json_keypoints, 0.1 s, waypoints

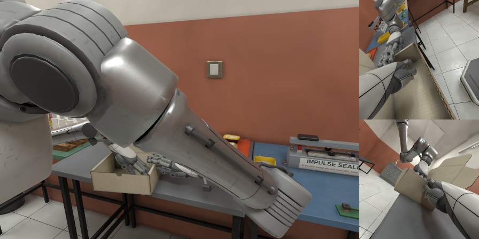R 554 -126 797, 3 59 -80, 4 80 60, 37, tips 32 111 91, 30 160 98, 5 169 106, -18 161 99. L 488 34 824, -8 25 -96, -31 91 26, 42, tips 30 -104 101, 30 -159 99, 5 -166 110, -19 -157 104. Base. Camera -113 -439 1265, 90 35 -28, 36 -93 -2
{"right": {"points": [549.8, -196.9, 893.2, 552.3, -148.3, 779.8, 554.9, -102.8, 813.7], "thumb": [32.4, 111.2, 91.1], "index": [29.6, 159.8, 97.7], "middle": [5.2, 168.5, 105.9], "ring": [-18.4, 161.2, 99.0]}, "left": {"points": [498.2, 3.8, 939.5, 478.4, 61.8, 831.8, 497.8, 5.4, 815.6], "thumb": [30.4, -104.4, 101.3], "index": [29.6, -159.1, 99.2], "middle": [5.5, -165.6, 109.8], "ring": [-19.3, -157.3, 104.4]}, "base": [0.0, 0.0, 0.000]}

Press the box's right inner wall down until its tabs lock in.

{"right": {"points": [546.5, -192.3, 887.0, 549.7, -150.9, 771.0, 553.1, -103.9, 801.4], "thumb": [31.4, 107.2, 97.1], "index": [28.6, 153.8, 105.7], "middle": [4.8, 164.6, 110.4], "ring": [-19.4, 153.2, 109.0]}, "left": {"points": [495.2, 20.7, 947.1, 475.0, 80.7, 839.5, 496.0, 16.8, 822.3], "thumb": [30.6, -104.4, 101.3], "index": [29.9, -161.3, 95.9], "middle": [7.3, -180.3, 85.7], "ring": [-19.3, -156.4, 105.5]}}
